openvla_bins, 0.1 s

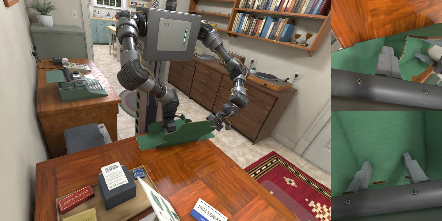R 15 154 1013, 0 83 56, 35 52 -77, 60. L 229 139 1020, -70 68 21, -68 -55 -48, 0. Base. Camera 668, 13 -85 -52

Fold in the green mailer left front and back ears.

128 128 128 128 128 128 140 117 129 127 123 131 116 0 128 128 128
